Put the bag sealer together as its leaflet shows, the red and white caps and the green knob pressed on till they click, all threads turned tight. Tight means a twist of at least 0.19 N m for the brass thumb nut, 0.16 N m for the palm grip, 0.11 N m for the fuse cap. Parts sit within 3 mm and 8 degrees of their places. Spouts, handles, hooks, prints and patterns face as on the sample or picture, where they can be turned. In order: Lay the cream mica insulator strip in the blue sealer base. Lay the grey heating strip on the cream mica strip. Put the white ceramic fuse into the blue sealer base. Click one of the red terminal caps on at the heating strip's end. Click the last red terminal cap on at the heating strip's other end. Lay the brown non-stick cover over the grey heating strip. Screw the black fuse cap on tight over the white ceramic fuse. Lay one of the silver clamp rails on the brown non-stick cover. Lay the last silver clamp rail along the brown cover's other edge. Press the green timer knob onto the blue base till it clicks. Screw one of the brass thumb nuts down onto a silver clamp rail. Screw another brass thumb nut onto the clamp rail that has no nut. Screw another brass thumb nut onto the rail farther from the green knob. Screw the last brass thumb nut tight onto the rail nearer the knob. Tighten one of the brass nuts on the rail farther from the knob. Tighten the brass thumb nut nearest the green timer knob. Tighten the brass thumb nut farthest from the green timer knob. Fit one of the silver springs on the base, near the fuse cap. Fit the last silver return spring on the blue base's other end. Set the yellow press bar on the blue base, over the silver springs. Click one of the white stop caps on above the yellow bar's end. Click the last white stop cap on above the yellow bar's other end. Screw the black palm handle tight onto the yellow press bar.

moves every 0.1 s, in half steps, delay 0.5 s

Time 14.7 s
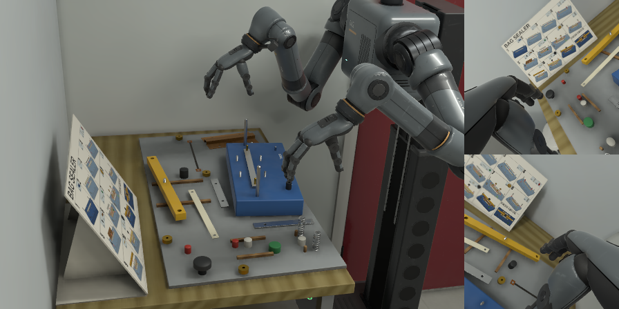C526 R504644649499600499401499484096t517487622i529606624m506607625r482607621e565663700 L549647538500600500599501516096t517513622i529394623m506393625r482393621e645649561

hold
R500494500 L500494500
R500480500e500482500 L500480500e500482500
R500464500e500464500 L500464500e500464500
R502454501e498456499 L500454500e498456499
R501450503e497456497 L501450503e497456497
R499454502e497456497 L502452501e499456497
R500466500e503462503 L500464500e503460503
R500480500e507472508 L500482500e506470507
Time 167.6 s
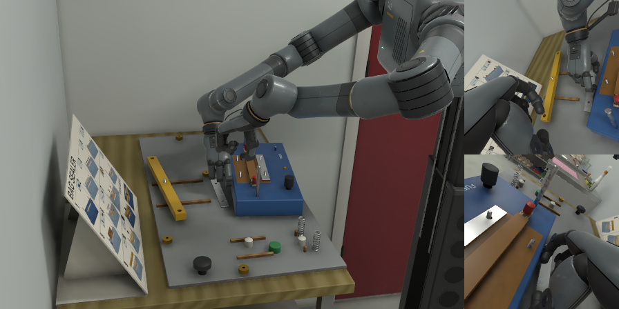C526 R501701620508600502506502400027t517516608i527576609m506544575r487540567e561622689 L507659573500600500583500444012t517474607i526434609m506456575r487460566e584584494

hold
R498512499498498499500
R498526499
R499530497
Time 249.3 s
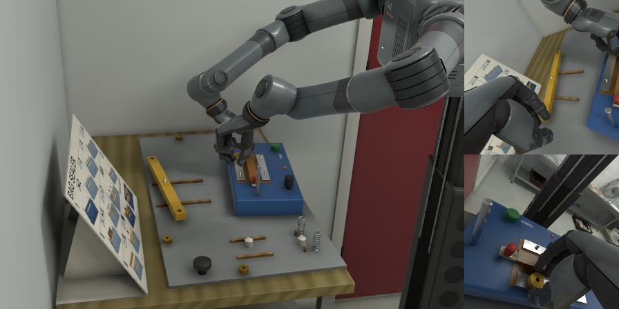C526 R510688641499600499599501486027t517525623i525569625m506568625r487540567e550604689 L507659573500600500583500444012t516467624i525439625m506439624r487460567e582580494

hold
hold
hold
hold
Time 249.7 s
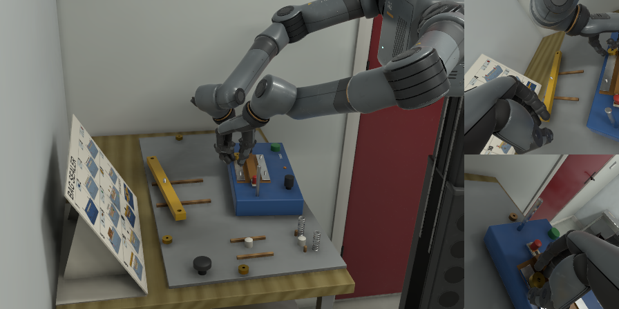C526 R510688641499600499571501570027t517525623i525569625m506568625r487540567e547601681 L507659573500600500583500444012t516467624i525439625m506439624r487460567e582580494

hold
hold
R500502500
R500502500
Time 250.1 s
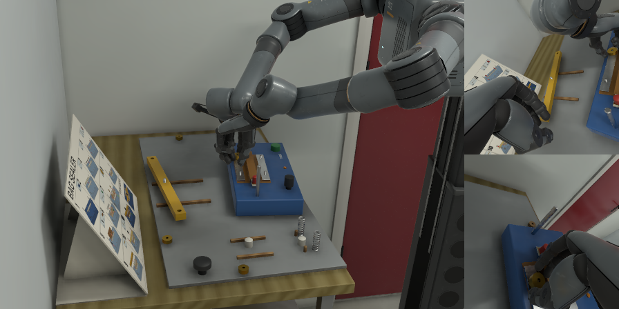C526 R510688641499600500561500579027t517525623i525569625m506568625r487540567e546601681 L507659573500600500583500444012t516467624i525439625m506439624r487460567e582580494

Rm500501500
hold
Rt500501500i500498500m500499500
Rt500505500i500495500m500495500
R502500501497502501500
R502500501497504501500t500504500i500495500m500496500
R500500500500508500500t500501500i500499500m500500499
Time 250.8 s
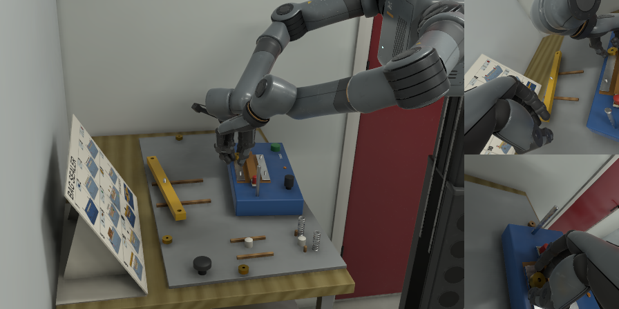C526 R510688641499600500561500579027t517525623i525569625m506568624r487540567e546601680 L507659573500600500583500444012t516467624i525439625m506439624r487460567e582580494

R500500500500540500500t501505499i500498499m500499499r500500498
R500500500500580500500t501509498i500496499m500497499r500500497
R500500500500600500500i500495498m500497499
R501500503500604500500t502509497m500497499r500500497e509510528
R503500503498604499500t502510497i500494498r500500497
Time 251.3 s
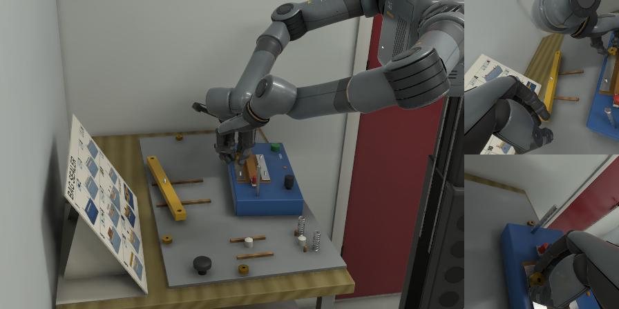C526 R510688641499600499563501578019t517528624i525564625m506563624r487540567e546601681 L507659573500600500583500444012t516467624i525439625m506439624r487460567e582580494

R501500503498604499500
R504498502500604500500t503512497i499493499m500496499r500500497e528504570
R504498502500604500500
R504500502498604499500r500500497
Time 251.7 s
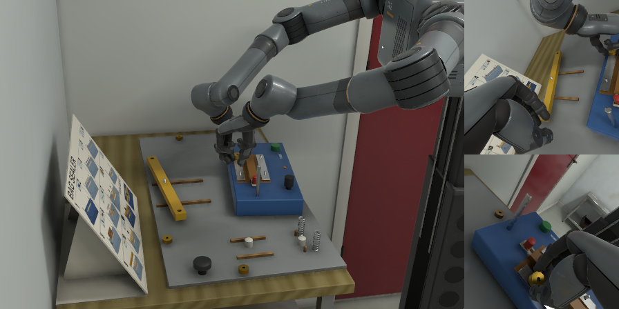C526 R510689641499600500598501519017t516530623i525564624m506562623r487540564e548604684 L507659573500600500583500444012t516467624i525439625m506439624r487460567e582580494

R504500502497606501500e552496589
R504500502499606502500
R504500502499604502500m500497499r500501498
R504500502499594502500
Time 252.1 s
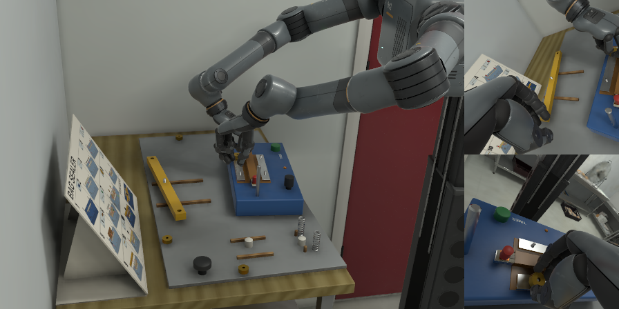C526 R510688641499600501587501451016t516530623i525564625m506561623r487541561e552605694 L507659573500600500583500444012t516467624i525439625m506439624r487460567e582580494

R504500500499584502500
R504502500500578500500t503510497r500502499e550512534
R505500498497574501500
R506500496499574502500
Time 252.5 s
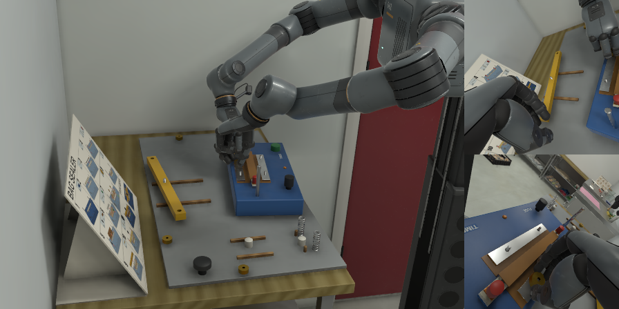C526 R510688642500600501525501403016t516530623i525564625m506561624r487541558e563605712 L507659573500600500583500444012t516467624i525439625m506439624r487460567e582580494

R507500494499578502500e574582496
R505500494501590503500e582604474
R504500495501600503500
R504500495501604503500
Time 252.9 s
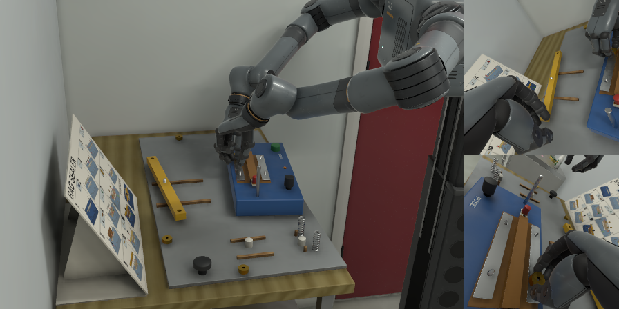C526 R510688642501600500462501408016t516531623i525564625m506562624r486542556e574604722 L507659573500600500583500444012t516467624i525439625m506439624r487460567e582580494

R502500495501606503500
R502498496502606501500e518572403
R500498496502604501500
R500500496502606501500
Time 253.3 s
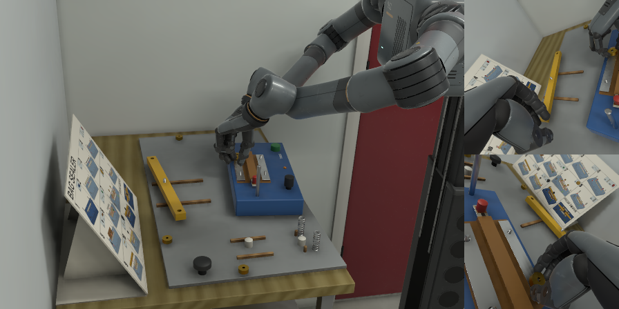C526 R511688642501600499414500449016t516530623i525564625m506561624r486543556e589620722 L507659574500600500583500444012t516467624i525439625m506439624r487460567e582580494

R500498496502606501500e479534383
R500498496503604499500e464514391
R500498496503588499500
R500498496503548499500
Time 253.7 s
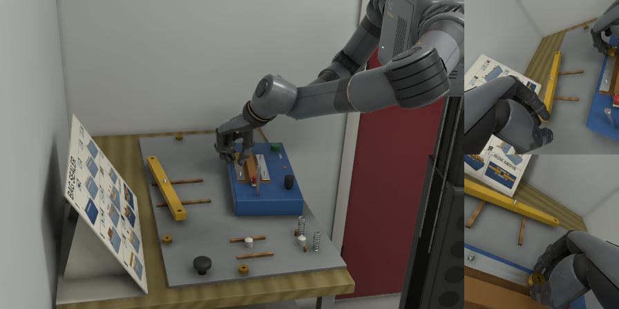C526 R511688642500600498403501526016t516530623i525564625m506561624r486543556e598639704 L507659573500600500583500444012t516467624i525439625m506439624r487460567e582580494

hold
hold
hold
Rt503507498i500495498m500499499
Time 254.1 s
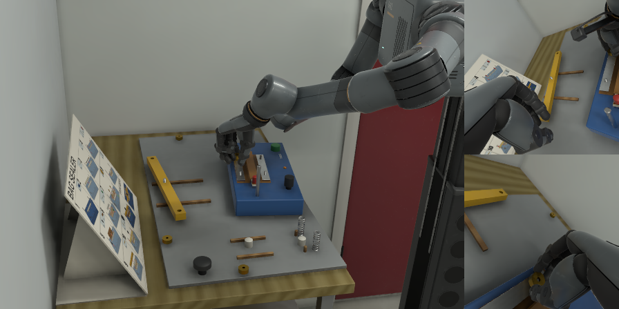C526 R510689641499600498450501587016t516530623i525564625m506561624r486543556e594646680 L507659573500600500583500444012t516467624i525439625m506439624r487460567e582580494

hold
R497496497t503507499
R497496497t503508498i499493498m500497499
Rt503510498m500496499
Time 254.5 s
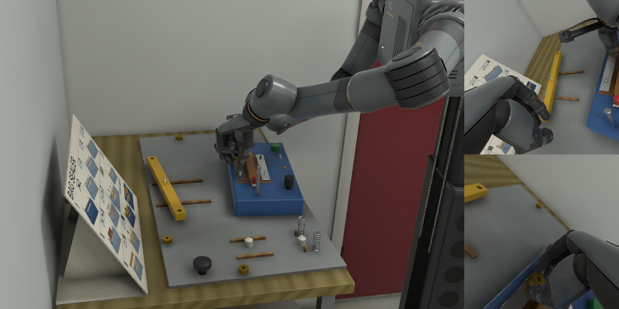C526 R511689641499600499462501592016t517530623i525564625m506561624r486543556e592646674 L507659574500600500583500444012t516467624i525439625m506439624r487460567e582580494

Rt503511498i499492498
hold
Rt502509497i499493498
R497494497502496501500t501504499i500497499m500498499
R497492497502490501500t500499500i500500499m500500499
R496492498499458502500t500498500i500501500m500501500e506498549
R496494498499420502500t500498500i500501500m500502500e517492593
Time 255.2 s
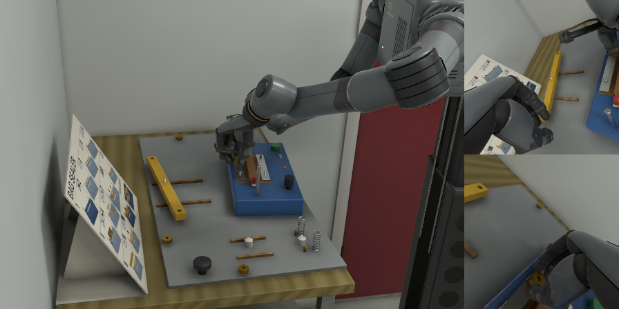C526 R511688641500600499462501592016t517531623i525565625m506562624r486543556e592646673 L507659573500600500583500444012t516467624i525439625m506439624r487460567e582580494

R501498498500398500500t500497500i500503500m500502500
R502500501498394499500t500497500m500503500e520468615
R502500501498396499500
R502502501500394500500m500503500r500499503e502442606
R502500501500394500500t500499500r500498506
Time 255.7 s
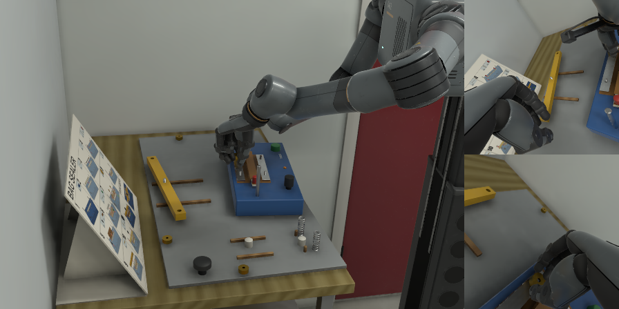C526 R510687641499600500442500581019t517529623i525566625m506563624r486543556e593645684 L507659573500600500583500444012t516467624i525439625m506439624r487460567e582580494

R499498502498396499500r500497506
R499498502498396499500r500498507e450404572
R499500502498398499500t500499500m500501500
R497500503498408499500r500500504
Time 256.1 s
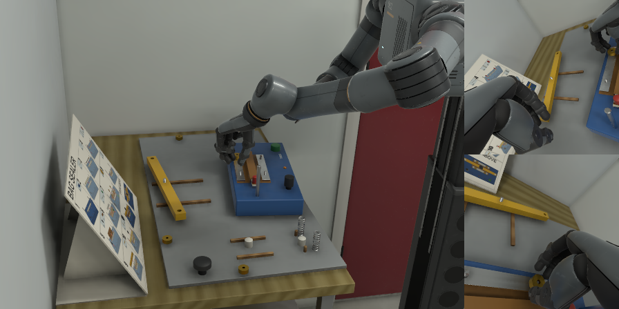C526 R510687640500600500403500525024t517527623i525568624m506566624r486543556e596640702 L507659573500600500583500444012t516467624i525439625m506439624r487460567e582580494

R494498504498422499500m500501501
R496498505498428499500
R496498505501428498500
R497496501501426498500
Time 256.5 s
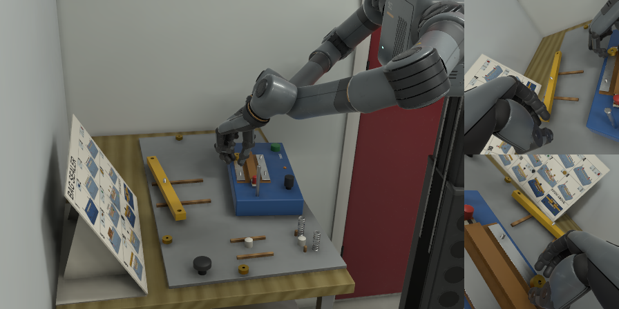C526 R511688640500600501421500439026t517526623i525568624m506568624r487540564e586617723 L507659573500600500583500444012t516467624i525439625m506439624r487460567e582580494

R499496497499422497500
R499498497499410497500
R499498497501400498500
R499496497501394498500
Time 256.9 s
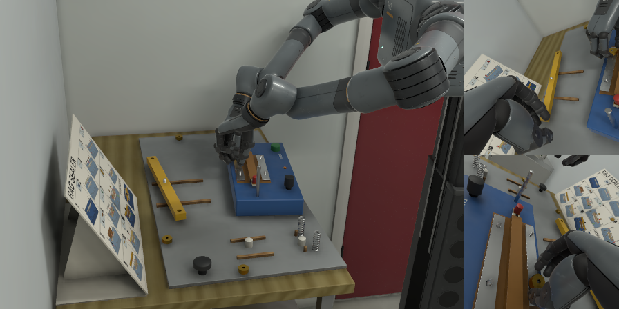C526 R511688641499600500463500407027t517525623i525568624m506569625r487540567e574603723 L507659573500600500583500444012t516467624i525439625m506439624r487460567e582580494

R497496497501394498500
R500498496501394498500e449500409
R501500498503394499500
R499500497503394499500
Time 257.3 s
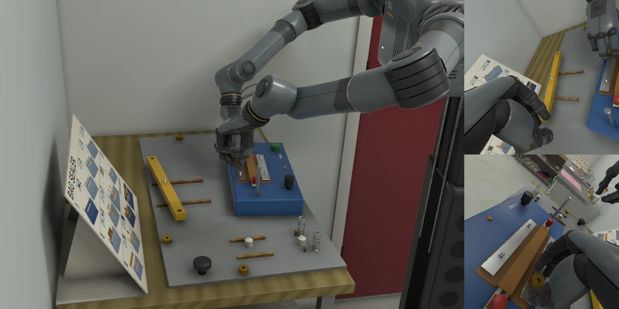C526 R510688642499600500531501405027t517525623i525568624m506569625r487540567e562603711 L507659574500600500583500444012t516467624i525439625m506439624r487460567e582580494

R499500497503394499500
R500500500502394501500e478488446
R500500500502400501500
R500500500503438499500
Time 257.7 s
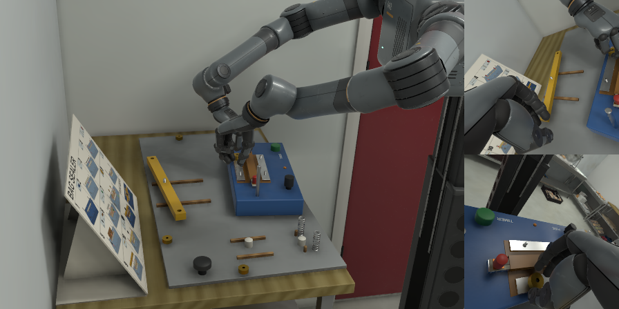C526 R510688641499600499585501448027t517525623i525568624m506569625r487540567e553604698 L507659573500600500583500444012t516467624i525439625m506439624r487460567e582580494

R501500498503478499500
hold
hold
hold
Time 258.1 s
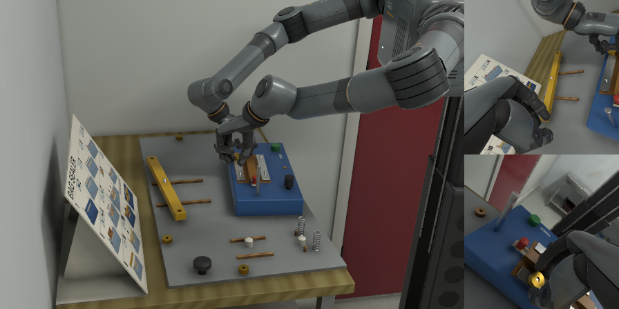C526 R510688641499600498597502525027t517525623i525568624m506569625r487540567e548603684 L507659573500600500583500444012t516467624i525439625m506439624r487460567e582580494

hold
R501500503
R503502503
hold
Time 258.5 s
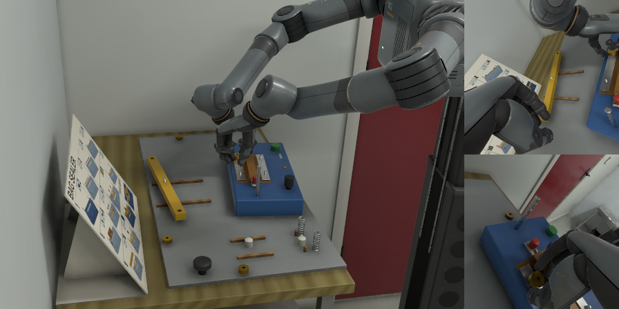C526 R510688641499600499586501551027t517525623i525568624m506568624r487540567e547602681 L507659573500600500583500444012t516467624i525439625m506439624r487460567e582580494

hold
hold
R500500500500502500500t500504500i500496500m500496500
R500500500499504502500
R500500500499504502500t500504500m500496500
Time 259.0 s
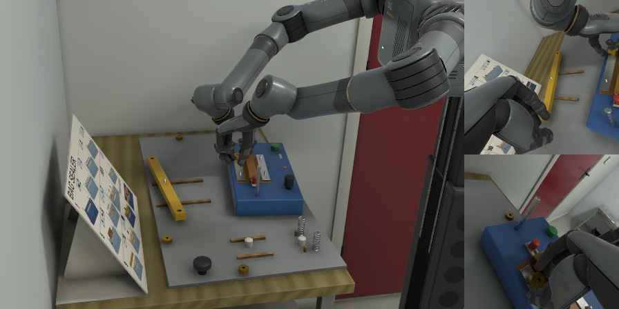C526 R510688641499600500586501551026t517525623i525568624m506568624r487540567e547602681 L507659573500600500583500444012t516467624i525439625m506439624r487460567e582580494

R500500500500512500500t500504500i500497500m500498500
R500500500500548500500i500499500
R500500500500584500500t501508498i500497499m500497499r500500497
R501500503498600499500t502512496i500495498m500496498e513506543
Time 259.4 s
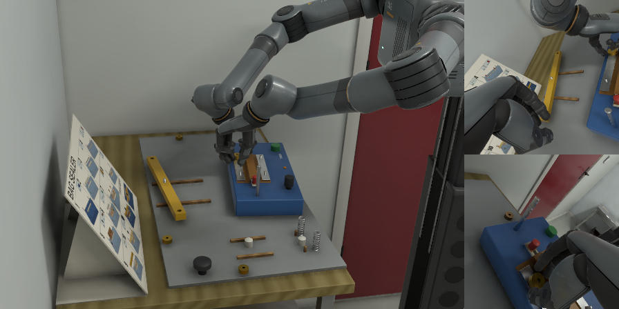C526 R510688641499600500587501550023t517527623i525567624m506566624r487540567e547602681 L507659573500600500583500444012t516467624i525439625m506439624r487460567e582580494

R501500503498604499500r500500497
R503500503500606500500t503512497i499493499m500495499r500500497
R503498503500606500500m500495499r500500497e537502583
R504498502498606499500r500500497
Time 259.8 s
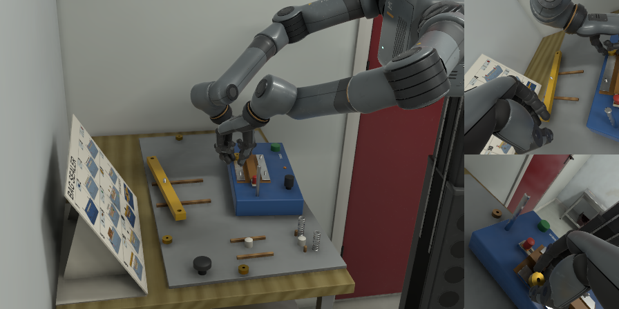C526 R510688641498600500597502526019t516529624i525565625m506563624r487540567e548603682 L507659573500600500583500444012t516467624i525439625m506439624r487460567e582580494

R504500502497606501500r500500497
R504500502497604501500e554488584
R504500502500602500500m500496498r500501497
R504502502500592500500t503511497i500494498
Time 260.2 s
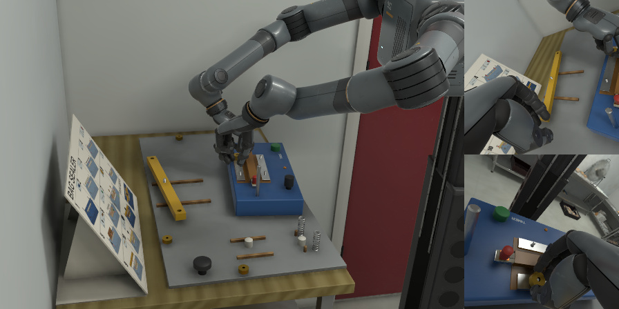C526 R510689641499600501586501450016t516530623i525564624m506562624r487540562e552605694 L507659573500600500583500444012t516467624i525439625m506439624r487460567e582580494

R504502502497578501500t503509498m500496498
R504500500497572501500r500501499e543504535
R504500500499572502500t502510498
R505500498499570502500t502511497r500501499
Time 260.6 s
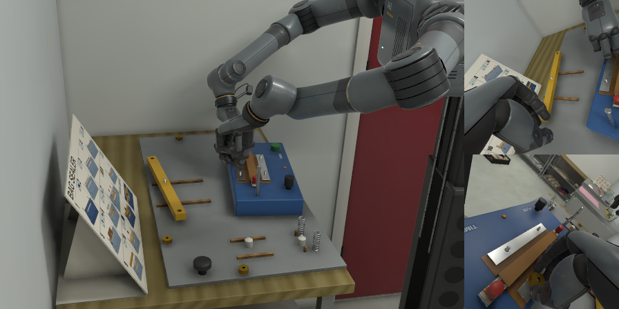C526 R510688642499600501515501401016t516530623i525564625m506562624r487541559e565602716 L507659573500600500583500444012t516467624i525439625m506439624r487460567e582580494

R506500496499572502500t502512497i499493498
R505500494499584502500t503511497
R504500495499598502500
R502500496499606502500
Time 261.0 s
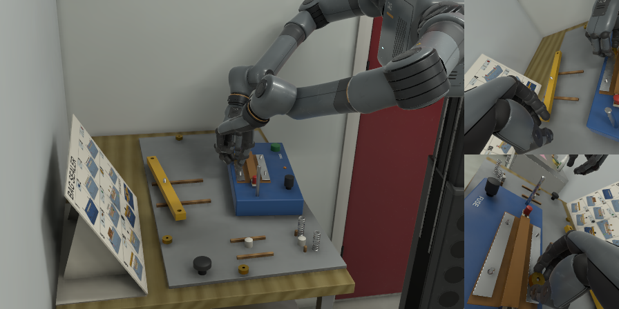C526 R510688642500600501459501409016t516530623i525564625m506562624r487542557e575603723 L507659573500600500583500444012t516467624i525439625m506439624r487460567e582580494

R502500496499606502500
R500500496501606503500
R500500496502606501500
R500500496502606501500t506511497e495554390
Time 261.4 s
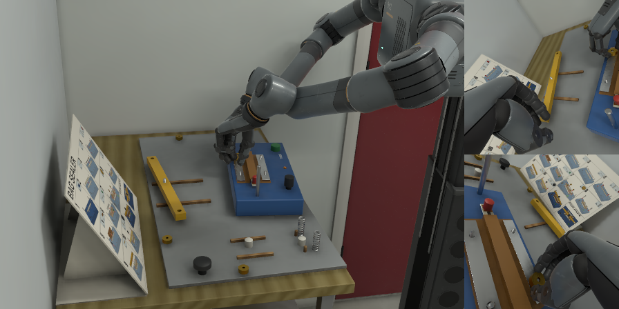C526 R511688642501600500413500451016t515531623i525564625m506562624r486542556e589621721 L507659574500600500583500444012t516467624i525439625m506439624r487460567e582580494

R499500497502606501500
R499500502502606501500
R502498501502596501500t505512497m500493497
R504498502503556499500
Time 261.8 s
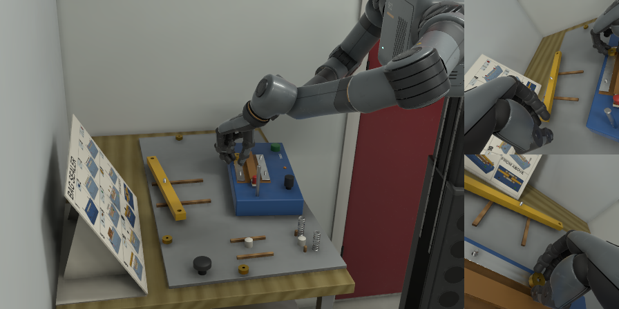C526 R511688641500600499402500519016t514530623i525563625m506562624r486542556e596636708 L507659573500600500583500444012t516467624i525439625m506439624r487460567e582580494

R505500502503518499500
Rt502509498m500491497
R505502502500500500500
R502498501
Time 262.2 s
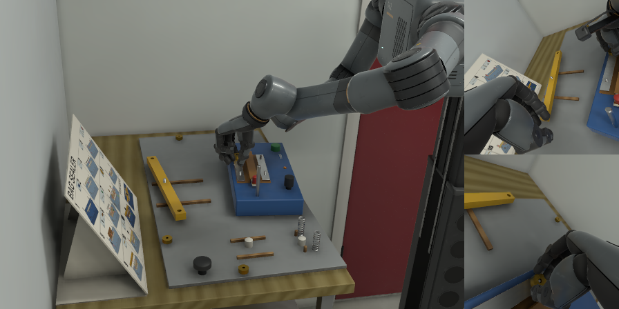C526 R510688641499600498444501583016t515530623i525562624m506564625r486542556e594646683 L507659573500600500583500444012t516467624i525439625m506439624r487460567e582580494

Rt500508498i500497499m500494498
Rt500503499i500499500m500497499r500500502
hold
R500500500500500500500t499503499r500499503
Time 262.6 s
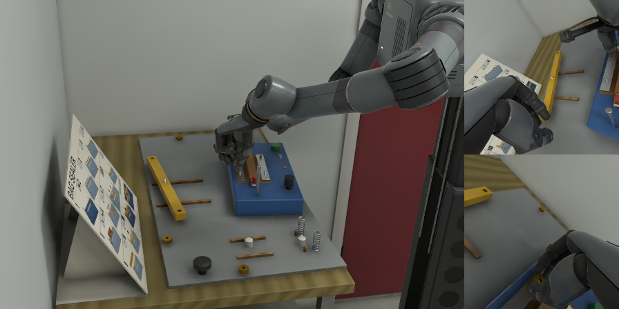C526 R510688641499600499458500591015t518532623i525562624m506563624r486542556e592646675 L507659573500600500583500444012t516467624i525439625m506439624r487460567e582580494

Rr500499503
Rt499505499i500498499m500496499
hold
Rt499504499m500497499
R502502501t500501499i500499500m500499499
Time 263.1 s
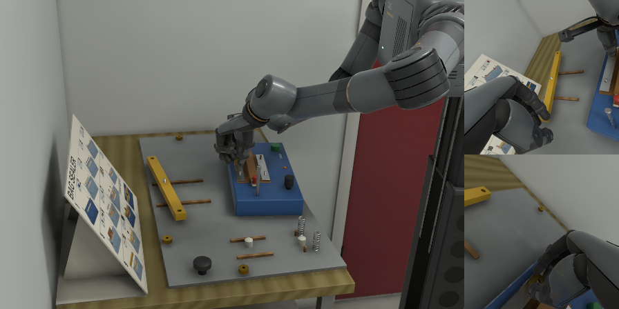C526 R510687641499600499459500591014t519531623i525562624m506562624r487542558e592646674 L507659573500600500583500444012t516467624i525439625m506439624r487460567e582580494

R503506499500498500500t500499500i500501501m500501500
R503506499t500498500i500502501
Rt500498500i500503500m500502500
R502506501t500497500i500503500m500502500
Rt500495500i500505500m500504500 L500500500
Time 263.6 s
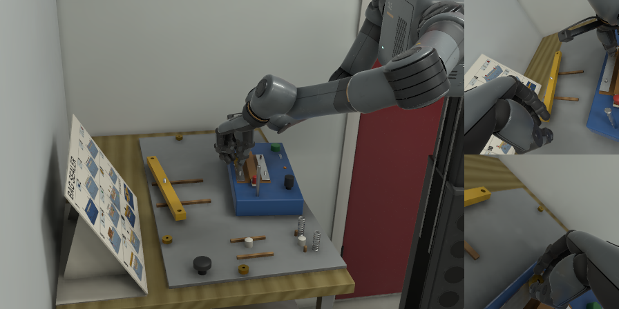C526 R510687641499600499459500591013t518532623i525561624m506562624r487541561e591646675 L507659573500600500583500444012t516467624i525439625m506439624r487460567e582580494

Rt499491500i501509500m500509500r500499503
Rt499491501r500499504
Rt499495500i500504500m500505500r500499505
Rt499499500
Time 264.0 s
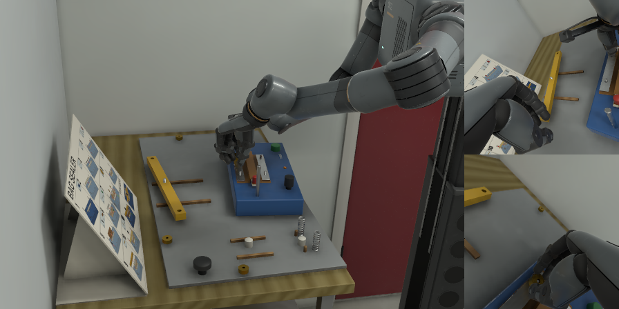C526 R510688641499600499459500591016t518531623i525563624m506563624r487541561e592646675 L507659573500600500583500444012t516467624i525439625m506439624r487460567e582580494

Rr500500502
hold
R500488500
R499474502500498500500
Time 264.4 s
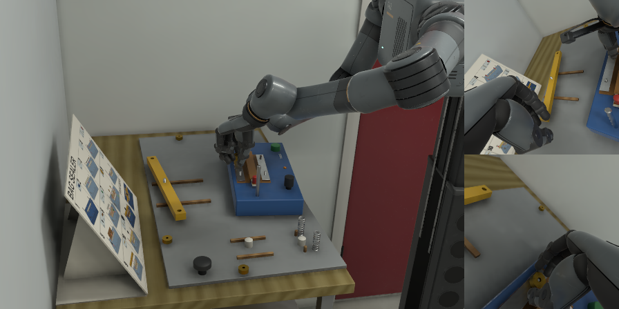C526 R510688641499600499458500591032t518523623i526571624m506571624r487540563e592646675 L507659573500600500583500444012t516467624i525439625m506439624r487460567e582580494

R484470521500488500500
R462474549500472500500
R449484569500462500500
R445496578500460500500
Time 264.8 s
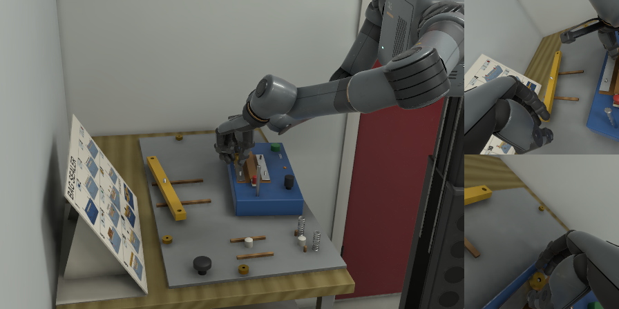C526 R510688641499600499458500591034t517521623i526572624m506572624r487540566e592646675 L507659573500600500583500444012t516467624i525439625m506439624r487460567e582580494

R441504581500458500500e496474577
R441508581500456500500e494470576
R440510578500456500500e495468568
R439512580499458502500e495466559
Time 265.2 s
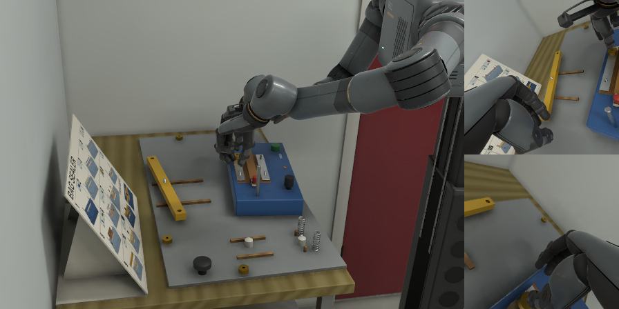C526 R505682648499600500446500584034t517522623i526572624m506572624r487540566e591645680 L507659573500600500583500444012t516467624i525439625m506439624r487460567e582580494

R441514581499458502500
R441518581498456499500
R440520578498456499500
R440522578499456502500
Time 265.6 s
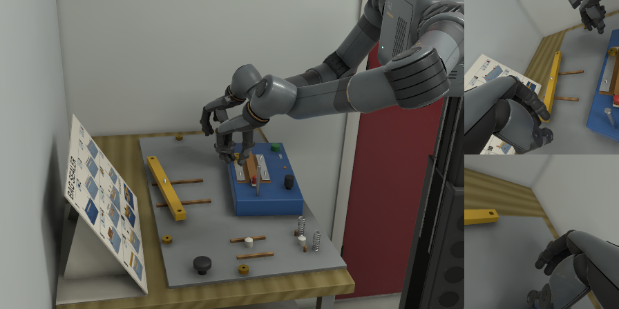C526 R492683666500600500422500562034t517522623i526572624m506572624r487540566e590640696 L507659573500600500583500444012t516467624i525439625m506439624r487460567e582580494

R442524579499456502500
R443528577499458502500
R453530564499464502500
R466530546499474502500
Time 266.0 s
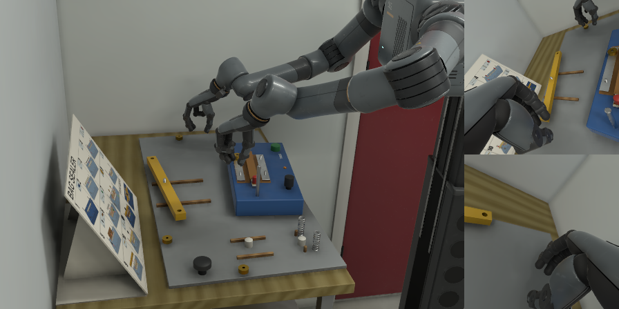C526 R479687683500600500406501533034t517522623i526572624m506572624r487540566e587632708 L507659573500600500583500444012t516467624i525439625m506439624r487460567e582580494

R482520525500486500500
R495508506
hold
hold
